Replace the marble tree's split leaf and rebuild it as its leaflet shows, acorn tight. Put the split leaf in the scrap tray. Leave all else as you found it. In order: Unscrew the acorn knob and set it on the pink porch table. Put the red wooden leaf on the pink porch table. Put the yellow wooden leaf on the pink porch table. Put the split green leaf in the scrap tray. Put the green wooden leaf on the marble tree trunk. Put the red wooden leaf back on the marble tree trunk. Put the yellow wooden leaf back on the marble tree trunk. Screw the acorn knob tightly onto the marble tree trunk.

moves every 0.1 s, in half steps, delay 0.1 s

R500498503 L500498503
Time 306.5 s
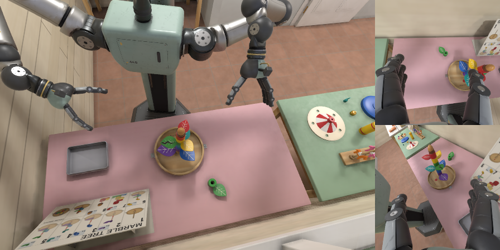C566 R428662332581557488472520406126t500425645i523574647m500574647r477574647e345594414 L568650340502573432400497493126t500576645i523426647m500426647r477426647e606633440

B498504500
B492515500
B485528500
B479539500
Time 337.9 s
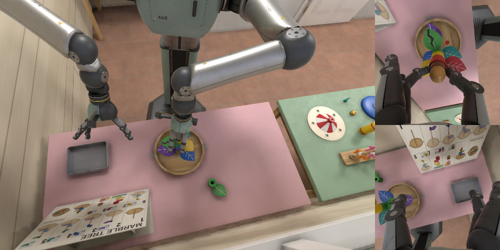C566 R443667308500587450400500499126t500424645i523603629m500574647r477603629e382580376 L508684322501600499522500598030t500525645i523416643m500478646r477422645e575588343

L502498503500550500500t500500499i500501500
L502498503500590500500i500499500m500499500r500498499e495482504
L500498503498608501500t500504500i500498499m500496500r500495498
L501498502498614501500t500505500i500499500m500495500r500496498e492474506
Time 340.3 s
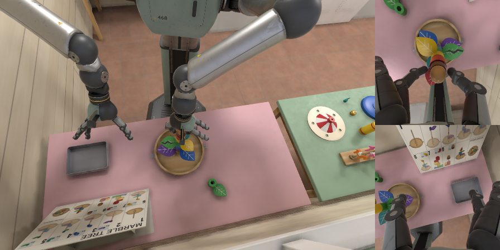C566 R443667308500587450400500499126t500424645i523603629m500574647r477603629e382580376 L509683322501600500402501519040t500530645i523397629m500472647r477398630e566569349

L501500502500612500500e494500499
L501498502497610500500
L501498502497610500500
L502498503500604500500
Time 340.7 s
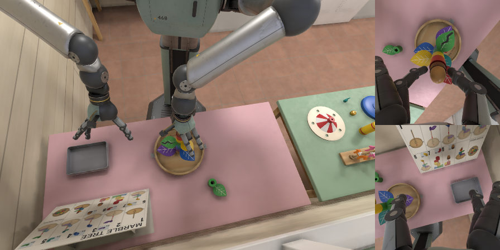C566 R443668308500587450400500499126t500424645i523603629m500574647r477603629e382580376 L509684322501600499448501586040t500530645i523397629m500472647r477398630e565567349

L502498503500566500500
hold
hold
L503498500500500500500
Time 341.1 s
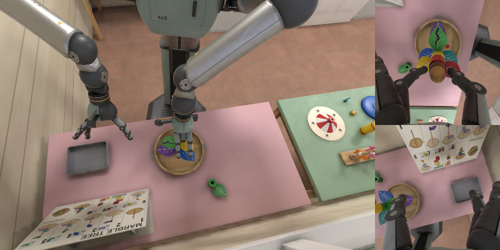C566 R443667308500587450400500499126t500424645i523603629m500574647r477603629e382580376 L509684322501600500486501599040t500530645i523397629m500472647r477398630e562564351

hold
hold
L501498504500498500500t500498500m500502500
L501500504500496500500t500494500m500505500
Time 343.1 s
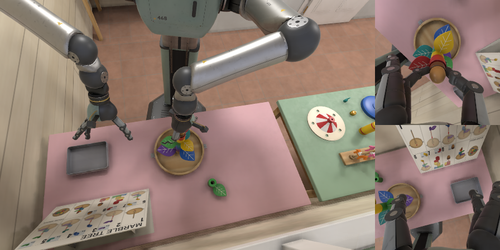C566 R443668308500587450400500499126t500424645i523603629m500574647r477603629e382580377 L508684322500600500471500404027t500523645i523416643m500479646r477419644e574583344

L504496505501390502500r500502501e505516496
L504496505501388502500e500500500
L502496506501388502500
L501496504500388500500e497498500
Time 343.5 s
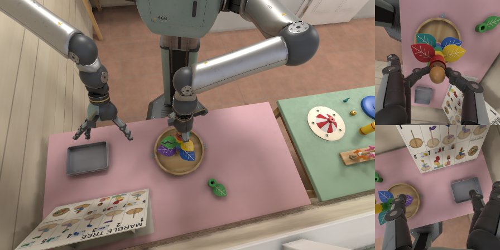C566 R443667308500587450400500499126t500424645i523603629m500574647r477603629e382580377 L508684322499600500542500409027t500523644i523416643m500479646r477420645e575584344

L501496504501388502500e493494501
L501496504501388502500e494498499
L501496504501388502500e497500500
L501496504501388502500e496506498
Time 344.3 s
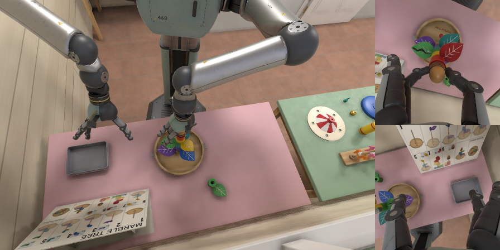C566 R443667308500587450400500499126t500424645i523603629m500574647r477603629e382580376 L508684322500600499585500552027t500523644i523416643m500478646r477420645e574584344

L501496504501388502500e499506498
L502496503501396502500
L502496503500436500500
L501496502500478500500
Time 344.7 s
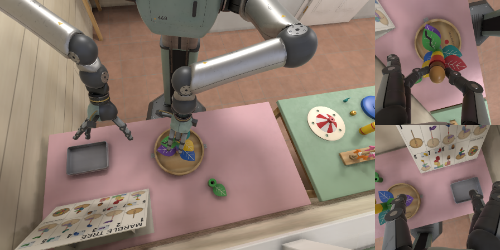C566 R443668308500587450400500499126t500424645i523603629m500574647r477603629e382580376 L508684322500600500524500597027t500523644i523416643m500478646r477420645e575586343

hold
hold
hold
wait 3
L500494503500502500500t500485495i500498499m500523491
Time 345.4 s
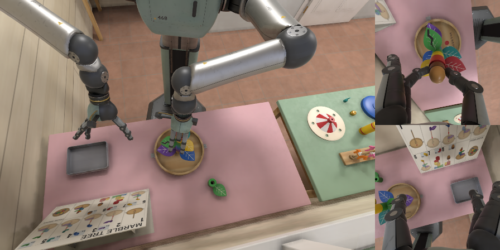C566 R443667308500587450400500499126t500424645i523603629m500574647r477603629e382580376 L508684322501600500520500598027t500523644i523416643m500478646r477420645e575587343

L500494503500504500500t500499500i500499500m500501500
L501496502498504501500t500501500m500499500
L502496503498512501500
L501496504500550500500t500500499i500501500e494486502
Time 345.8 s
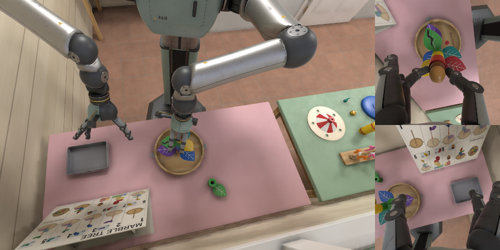C566 R443667308500587450400500499126t500424645i523603629m500574647r477603629e382580376 L508683322500600499523501597031t500525645i523415643m500476647r477420645e575586343

L500498503499588498500t500500499i500499500m500500499r500499499
L501500502499604498500t500505500i500497498m500496500r500495497
L502500503499608498500t500505500i500489493m500495500r500486492e489478506
L502500503500612500500t500505500i500489492m500496500r500484490
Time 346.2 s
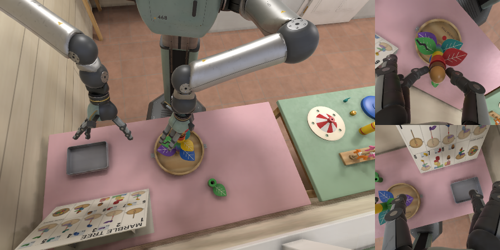C566 R443668308500587450400500499126t500424645i523603629m500574647r477603629e382580376 L508683322500600499577500564036t500527645i523414642m500474646r477418643e574583344

L502498503500612500500t500502500i500490493r500487491e488476507
L502498503499610498500r500490492
L501498502497610500500i500495496r500493494
L501498502500610500500i500496496r500495496e488476507
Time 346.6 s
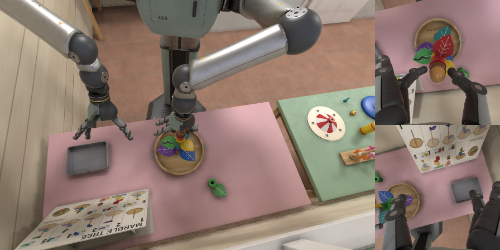C566 R443667308500587450400500499126t500424645i523603629m500574647r477603629e382580376 L508683322500600499599500485041t500530645i523404635m500471646r477401632e572577346

L502498503500610500500i500496496
L502498503497610500500
L502500503499608498500i500492493e482476509
L502498503499610498500
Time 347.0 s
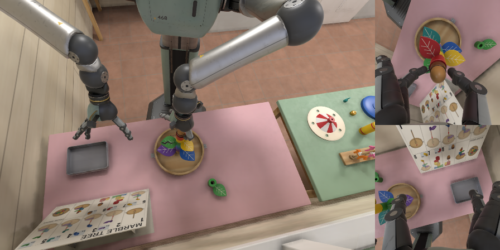C566 R443668308500587450400500499126t500424645i523603629m500574647r477603629e382580376 L508683322499600499556500417041t500530645i523403634m500471646r477397629e569572347

L501498502500610500500i500494494
L502498503500612500500i500498498e494496502
L503498500498602501500e503510495
L504500502498562501500i500497498
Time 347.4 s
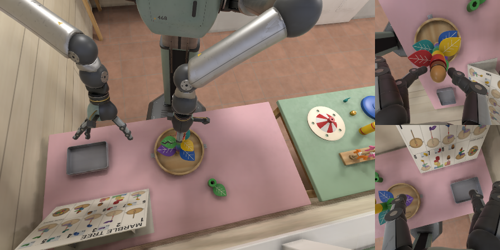C566 R443667308500587450400500499126t500424645i523603629m500574647r477603629e382580376 L508683322500600500478500402041t500530645i523399631m500471646r477398629e566568349

L504500502500524500500e503510495
Li500499499
hold
hold
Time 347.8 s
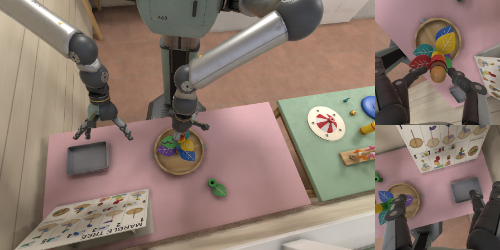C566 R443667308500587450400500499126t500424645i523603629m500574647r477603629e382580376 L509683322500600501460501408041t500530645i523397629m500471646r477398629e568570348

hold
hold
L501500502
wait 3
L502498503498498501500t500497500m500503500
L504498502498496501500t500494500m500506500
L504498502500496500500t500490500m500510500
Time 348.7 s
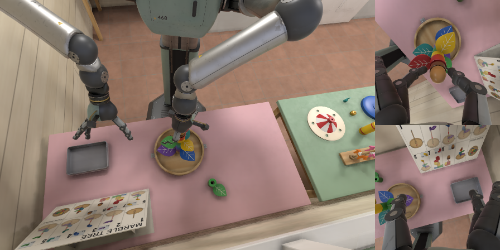C566 R443667308500587450400500499126t500424645i523603629m500574647r477603629e382580376 L509683322499600500461500408041t500530645i523397629m500472646r477398629e568570348

L502498503500488500500t500489500m500511500
L501498504500452500500t500494498i500502501m500509497r500502501
L501500504500412500500t500484494i500504504m500524490r500505504
L502500503501394502500t500474488i500506505m500537479r500506505e513526490
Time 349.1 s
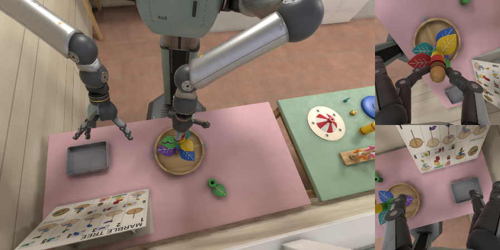C566 R443667308500587450400500499126t500424645i523603629m500574647r477603629e382580376 L509683322499600500477500403029t500525646i523398630m500478647r477398630e569571348

L502498503501390502500t500472487i500506505m500538478r500506505
L502498503501392502500t500470486i500506505m500540477r500506505
L501498502501390502500t500471487i500506505r500507505e508526491
L502496503501390502500i500507505r500507504
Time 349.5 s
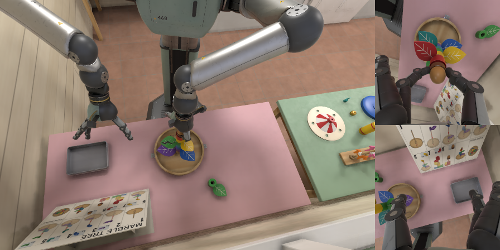C566 R443667308500587450400500499126t500424645i523603629m500574647r477603629e382580376 L509683322499600499562500421027t500523644i523405636m500479646r477406636e573578345

L502496503501390502500i500505503r500507504
L502498503501392502500i500503502r500507504
L502496503500390500500i500504502r500507504e501520494
L502496503500390500500i500505503r500507504
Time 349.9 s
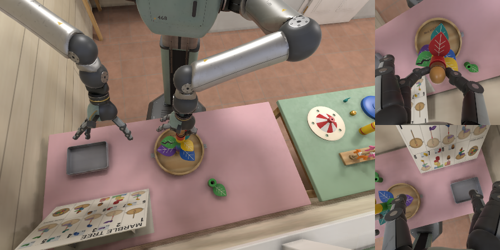C566 R443667308500587450400500499126t500424645i523603629m500574647r477603629e382580376 L508683322499600499598501482027t500523644i523411640m500479646r477413641e575582344

L502498503501392502500i500504502m500541477r500506503e498508497
L501498502501392502500i500504502r500505502e494498499
L501498502501392502500
L502500503501390502500i500504502e502516496
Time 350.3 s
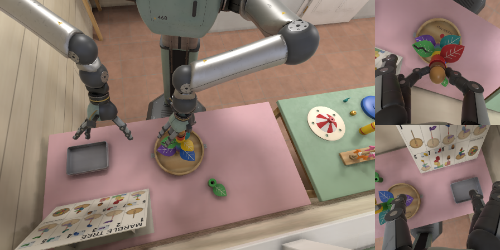C566 R443667308500587450400500499126t500424645i523603629m500574647r477603629e382580376 L508683322500600499580501560027t500523644i523416642m500479646r477421645e574584344

L502498503501400502500e494498499
L502490503500438500500
L502482503
L502478503498496501500
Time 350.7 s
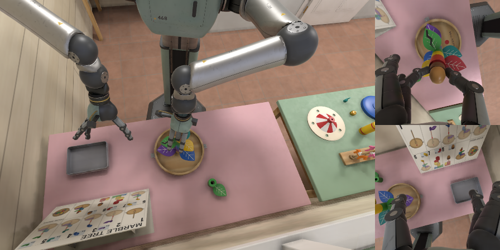C566 R443667308500587450400500499126t500424645i523603629m500574647r477603629e382580376 L508683322501600499524501597027t500523644i523419644m500479646r477423645e574584344

L502480503
L502488503e495486504
L501494502e491490502
Le494500499
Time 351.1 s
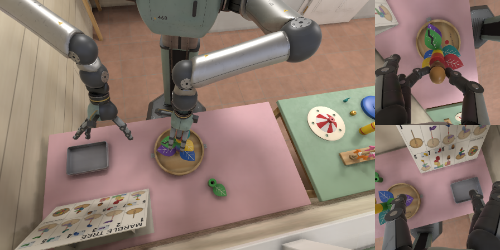C566 R443667308500587450400500499126t500424645i523603629m500574647r477603629e382580376 L509679322500600499522501598027t500523644i523420644m500479646r477423645e575582344

hold
R504498502t500502500m500499500 L502498503
R511498504t500505500m500495500 L507490505
R521500507t500508500m500492500 L513480510500502500500
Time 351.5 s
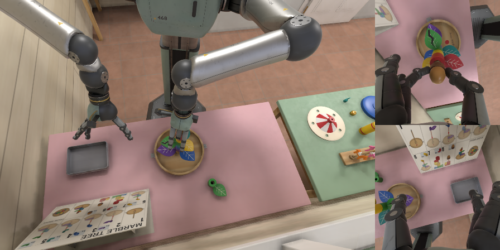C566 R443667308500587450400500499126t500425645i523603629m500573647r477603629e382580376 L508679322501600499522501597027t500523644i523420644m500479646r477423645e575581345

R536502510t500510500m500490500 L535474521500512500500
R551502513497498500500t500510500m500490500 L560474534500526500500
R568502518t500509500m500489500 L582484545500544500500
R580502520497496500500t500507499m500489499 L594496550502562499500
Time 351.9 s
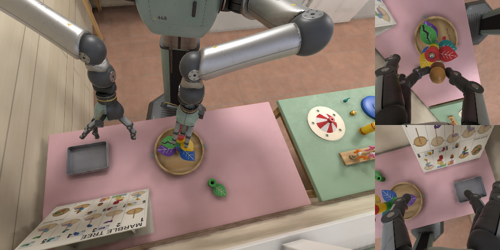C566 R449668309501586450400500499109t500436645i523603629m500562647r477603629e387579372 L515674326500600499532501595027t500523644i523420644m500479646r477423645e583578347

R586502521497496500500t500506499m500491499 L596516554500570497500e583498536
R583502521496496501500t500506500m500496500 L590534551500572497500e576508534
R583502521497496500500t500505500 L580552546502572499500e568524530
R582500519497496500500t500504501i500498502m500486500r500498502 L572566540502570499500
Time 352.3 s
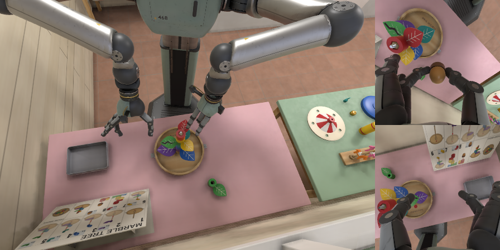C566 R468669313502585448400500496090t500443645i523603629m500551646r477603629e401577363 L535677337500600499574501568027t500523644i523420644m500479646r477423645e601578355

R582502519497494500500t500498500i500500501m500499500r500500501e582492468 L563578537500572497500
R583504521497494500500t500500499e583492472 L555588533500574497500
R580504520497496500500t500501499m500502500 L543592525500572500500e531566506
R580508520497496500500t500504500m500503500 L536598520500572500500e527578504
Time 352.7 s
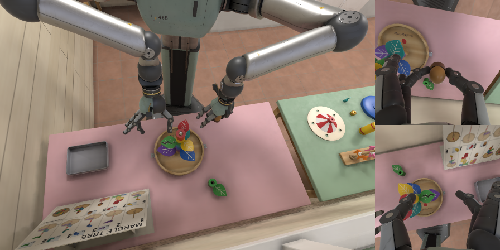C566 R486670317504584447400500492085t500444645i523603629m500547647r477603629e419575356 L549694344501600500598500520027t500523644i523420644m500479646r477423645e612587360

R576514519497496500500t500503500i500501499r500501499 L529600518499572498500e520582502
R572520520496496498500m500502500 L522604515499574498500
R554528516497496500500r500502498 L516604510499572498500
R534534511t500501500i500502498 L511604507500570500500e502582503
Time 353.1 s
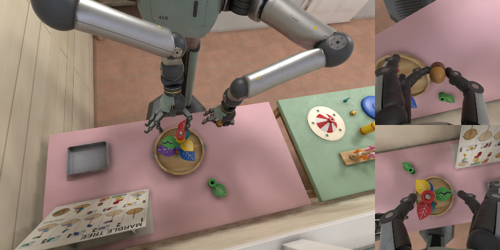C566 R503673321506583445401500490084t500447645i523601631m500550647r477601631e437577352 L556716348500600500594500467027t500523644i523420644m500479646r477423645e617604360

R515528506 L507598505500560500500e499582506
R502520506499500498500 L505592506499550498500e497572505
R497510502 L501572504497530500500e492554503
L498552504498512501500
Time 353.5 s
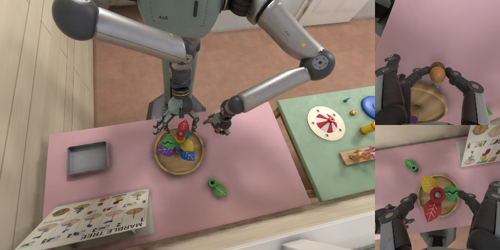C566 R508680322506583445401500489084t500448645i523601631m500550647r477601631e444581350 L558739349501600501569500428027t500523644i523420644m500479646r477423645e616621360

L498534501
L500524503500502500500
L498512501
hold
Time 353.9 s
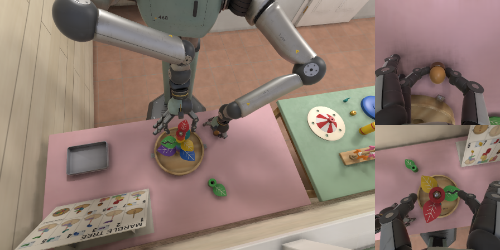C566 R508680322506583444401500489084t500448645i523601631m500550647r477601631e444581350 L558747349500600500565500424027t500523644i523420644m500479646r477423645e614626360

hold
hold
hold
hold
R496498501
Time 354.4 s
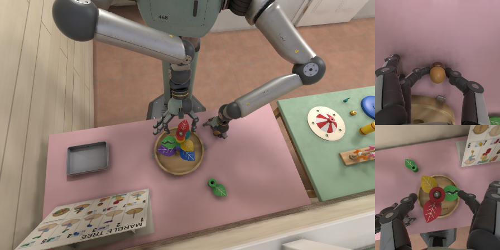C566 R508680322506583444401500489084t500448645i523601631m500550647r477601631e444581350 L558748349500600500565500424027t500523644i523420644m500479646r477423645e614626360

hold
hold
hold
R500502500t500503500i500502498m500497500r500502498 L500506503500502500500t500485495i500501500m500523492
R500506500t500507500m500493500 L498506501500504500500t500501500i500499500m500501500
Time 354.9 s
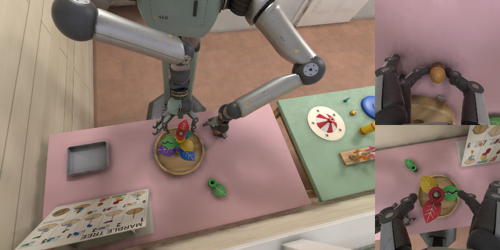C566 R508680322506583444401500489084t500448645i523601631m500550647r477601631e443582350 L558747349500600500565500424027t500523644i523420644m500479646r477423645e614626360

R501514502t500510500m500490500 Li500499500m500500501
R501520502t500510500m500489500r500502498 Lm500499500
R500524500t500508500m500489500 Lt500501500i500501500
R500524500t500506500m500488500 L500504503m500499500
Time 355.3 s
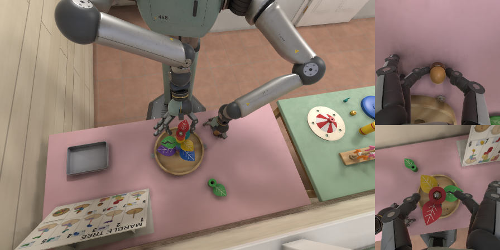C566 R508683322506583444401500489067t500456645i523600631m500541647r477600631e444584349 L558748349500600500563500423030t500525644i523419644m500478646r477423645e614626360

R498516501t500506500m500488500 L498498504t500505501i500499499m500495501r500498499
R498508501t500508500m500488500 L498488504t500511501i500488493m500489501r500488494
R498504504t500511500m500489500 L500470503t500516501i500486492m500484501r500483491
Rt500512500m500495500 L498450501t500514500i500487491m500486500r500486492
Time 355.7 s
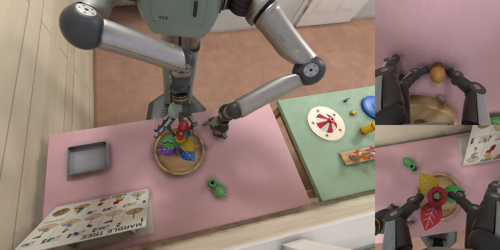C566 R509687321506583444401500489044t500464645i523600631m500526647r477600632e445586348 L558746349500600500563500423043t500531645i523414641m500470646r477416642e615625361

Rt500512500m500500499 L496436501498502501500t500512500i500489491m500489500r500487491
Rt500502499i500502498m500493498 L494428499497508500500t500511500i500491493m500490500r500490492
Rt500510496i500500499m500475491r500500499 L492424493495522497500t500511500m500490500e503454495
R497496502t500520492i500497502m500460481r500497502 L488422484491534495500i500496497e496448488
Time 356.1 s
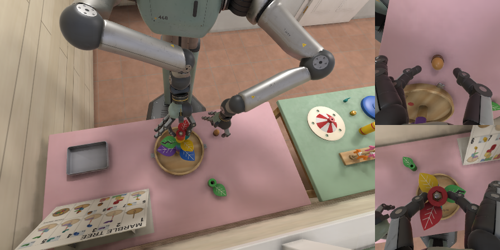C566 R509687321506583444401500489036t500472646i523600631m500526647r477600632e445586348 L558734349500600499562499421069t500544645i523401632m500457647r477401633e618619362

R500486503t500526489i500495504m500455475r500495504 L483424478489544493500r500498498
R500472503t500527489i500495504m500457476r500495504 L477428475488550492500
R500454503t500528489i500496503m500456476r500497502 L472430468487552490500
R500442503r500497502 L470436462487550487500
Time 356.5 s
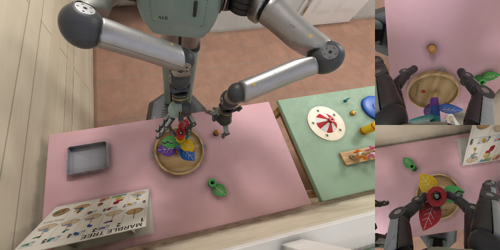C566 R508685321506583445401500489032t500472644i523592638m500523646r477592638e445585349 L555718344502600491534490406083t500551645i523397629m500451646r477398629e616609360

R497442505i500498501 L468440459487550487500
R488448507i500498501r500497502e487452518 L462442456489552486500
R464472513e478450520 L458448454489550486500
R440494517i500496502r500497502e457472514 L457450452489550483500
